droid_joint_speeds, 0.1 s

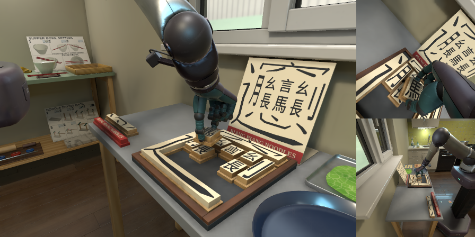R joints -13 63 -57 114 -67 -68 55, 481 -156 84, 0 1 -100, 96 29 0, 29, tips 15 16 124, 15 75 126, 7 45 63, -10 43 56, -22 42 50. Torso joints 677. Base. Camera 146 -486 288, 56 75 -35, 80 -60 -1

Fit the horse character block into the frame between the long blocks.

[0.11, 0.10, 0.07, -0.01, 0.20, 0.12, 0.11, 0.86, 0.000, 0.000, 0.000, 0.000, 0.000, 0.000, 0.000, 0.000, 0.000, 0.000, 0.000, 0.000, 0.000, 0.000, 0.000, 0.000, 0.000, 0.000, 0.00]
